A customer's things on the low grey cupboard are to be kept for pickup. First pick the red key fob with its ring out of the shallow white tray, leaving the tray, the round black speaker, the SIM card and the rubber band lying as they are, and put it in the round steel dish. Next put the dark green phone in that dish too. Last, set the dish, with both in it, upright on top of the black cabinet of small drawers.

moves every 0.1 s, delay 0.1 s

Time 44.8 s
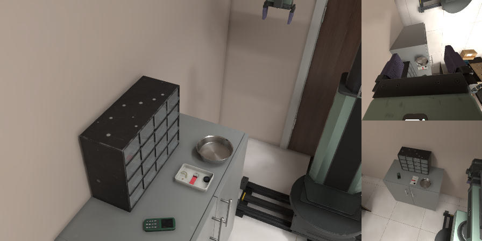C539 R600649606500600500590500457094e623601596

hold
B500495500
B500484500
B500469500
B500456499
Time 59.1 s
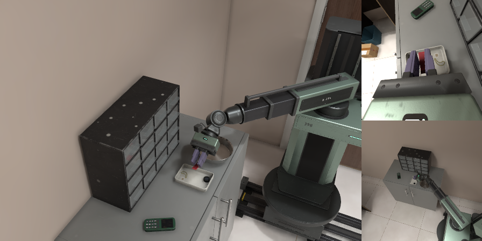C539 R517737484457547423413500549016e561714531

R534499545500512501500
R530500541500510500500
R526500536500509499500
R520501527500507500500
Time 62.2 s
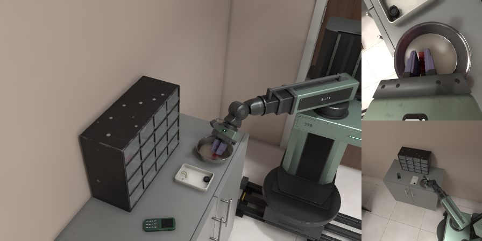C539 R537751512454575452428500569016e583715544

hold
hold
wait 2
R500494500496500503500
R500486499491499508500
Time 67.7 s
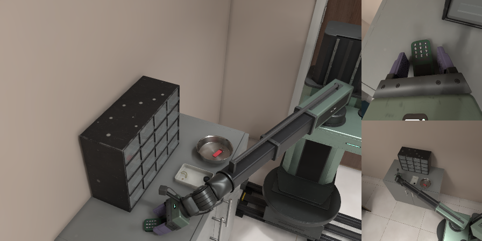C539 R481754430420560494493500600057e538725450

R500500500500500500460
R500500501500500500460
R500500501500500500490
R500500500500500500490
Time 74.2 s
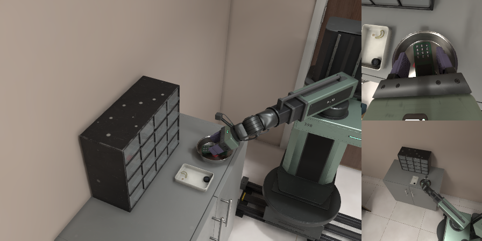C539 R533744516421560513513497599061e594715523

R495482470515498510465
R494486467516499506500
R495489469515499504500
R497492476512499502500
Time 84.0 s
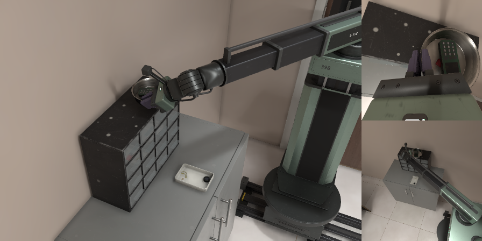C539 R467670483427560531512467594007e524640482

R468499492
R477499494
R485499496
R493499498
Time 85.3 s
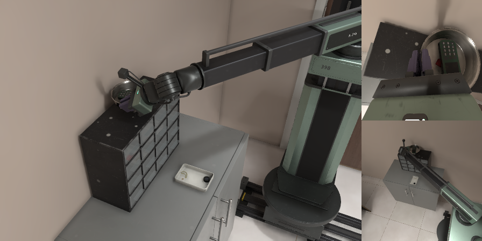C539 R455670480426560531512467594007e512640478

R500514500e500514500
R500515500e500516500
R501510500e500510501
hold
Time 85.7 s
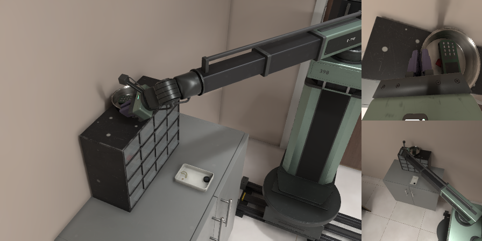C539 R455676480426560531512467594007e512646478

hold
R501499501500500500500
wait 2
R500500501499500500522
hold
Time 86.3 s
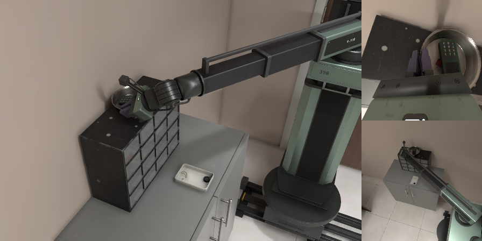C539 R455676480426560530512467594007e512646478

hold
hold
hold
R500500500500500500500
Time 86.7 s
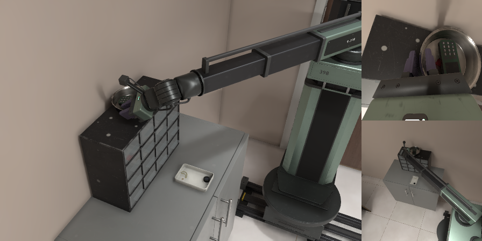C539 R455676480426561530512467594026e512646478

hold
hold
R500497500500500502500
R500493499501499505500
R499488498502497508500
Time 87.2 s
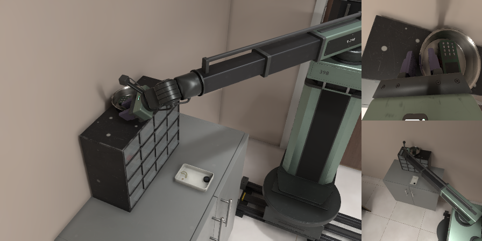C539 R455675480426560530512467594029e513646479

R498483498502495512500
R500479498502495514500
R505477498502495515500
R517481501501496512500
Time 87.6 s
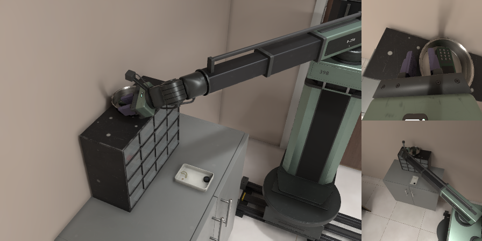C539 R455667479414543526512467594029e520646480

R534490506501498506500
R544496509500499502500
R547498509
R544500508500500500540
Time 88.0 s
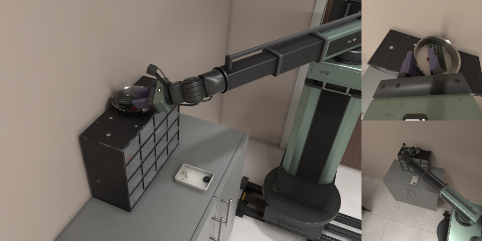C539 R468664481410536524512467594029e533646484

R539500507500501500540
R531500506500501500540
R522500504500500500540
R513500503500500499540
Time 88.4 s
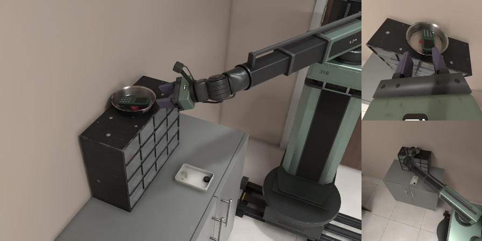C539 R486663484409535524512468594052e550646488

R505501501500500499527
hold
R500501500
hold
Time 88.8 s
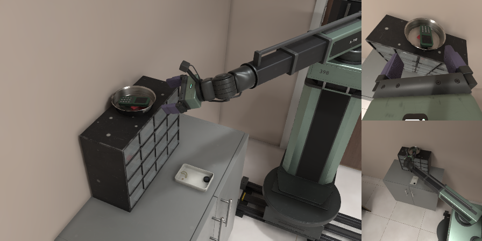C539 R489663485410536524512468594094e553646488

hold
hold
hold
hold
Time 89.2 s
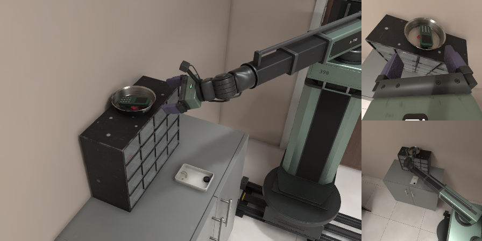C539 R489663485410536524512468594094e553646489

hold
hold
hold
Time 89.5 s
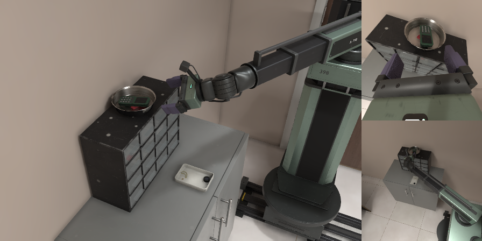C539 R489663485410536524512468594094e553646489

hold
hold
R500500500
done
